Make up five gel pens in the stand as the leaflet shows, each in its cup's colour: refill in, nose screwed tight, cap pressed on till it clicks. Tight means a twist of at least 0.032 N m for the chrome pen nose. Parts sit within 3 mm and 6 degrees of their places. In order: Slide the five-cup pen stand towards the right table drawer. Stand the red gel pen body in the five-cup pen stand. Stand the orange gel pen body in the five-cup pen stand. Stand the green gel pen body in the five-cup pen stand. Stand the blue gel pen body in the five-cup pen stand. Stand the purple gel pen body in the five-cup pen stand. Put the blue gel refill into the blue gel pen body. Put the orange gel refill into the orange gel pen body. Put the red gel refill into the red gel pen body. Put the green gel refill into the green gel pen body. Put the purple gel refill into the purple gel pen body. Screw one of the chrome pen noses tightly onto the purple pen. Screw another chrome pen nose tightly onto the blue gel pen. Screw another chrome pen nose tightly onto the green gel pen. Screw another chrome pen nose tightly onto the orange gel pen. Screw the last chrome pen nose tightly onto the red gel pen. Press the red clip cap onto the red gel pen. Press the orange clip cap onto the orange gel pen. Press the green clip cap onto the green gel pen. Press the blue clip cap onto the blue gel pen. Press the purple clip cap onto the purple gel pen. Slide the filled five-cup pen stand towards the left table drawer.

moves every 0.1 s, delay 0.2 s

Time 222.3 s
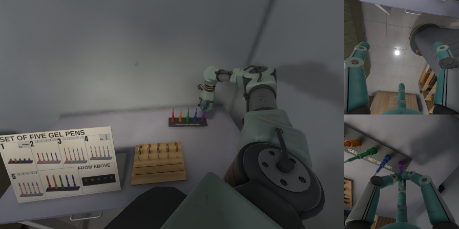C542 R553640417500600500599500489003t500491646i509503646m493505645e575557354 L393575243500600500572500570142t500582647i571459647m429459647e370535180 E455542

R504501498
hold
R504501498500499500500t501515491i477494486m517487487
R505501498500492500500t500505497i492498496m506495496
R506501498499485499500t500499500i501500500m499500500
R505501498499481499500t500498500i502501500m498501500
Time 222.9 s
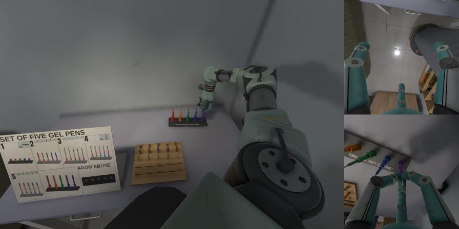C542 R553640417500600501599500487003t500491646i509503646m493506646e576557354 L393575243500600500572500570142t500582647i571459647m429459647e370535180 E455542

R503500498499482499500t500498500i503502500m497502500
R500499498500487500500t500498499i503503500m497503500
R498495498t500496499i504504500m495503500
R498486498t500496500i503504501m495502501
R498475497500499500500t500496500
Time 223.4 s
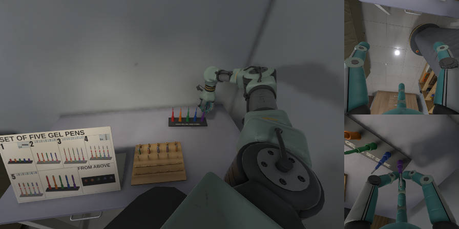C542 R554640417500600500600500509012t500485646i513505646m489507646e575558353 L393575243499600500572501570142t500582647i571459647m429459647e370535179 E455542

R497465496500495500500t500499501
R495460493500488500500i501501500
R489467485500472500500t500501500
R484478478500456500500m499500500e513492493 Le500500502
R480490472500444499500i500501500
